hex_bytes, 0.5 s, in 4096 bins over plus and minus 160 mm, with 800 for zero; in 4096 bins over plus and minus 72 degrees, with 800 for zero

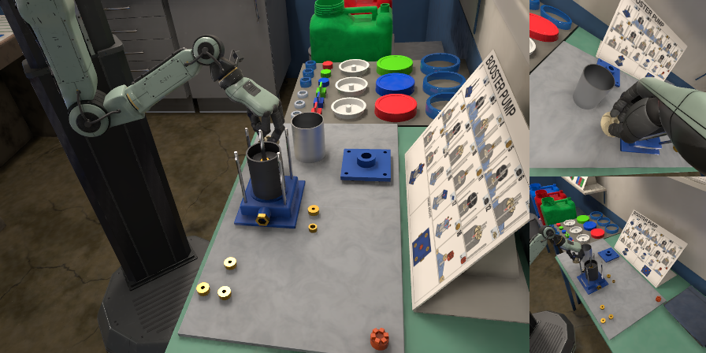R -74 634 995, 0 100 0, 85 0 -52, 12, tips 20 40 149, 30 71 150, 8 72 150, -13 50 72. Base. Camera 1548, -8 61 79, 99 13 0

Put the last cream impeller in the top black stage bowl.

53D98D2EF8007F8796FFF7F67F28037FC8107FF80080080080080580E800800800
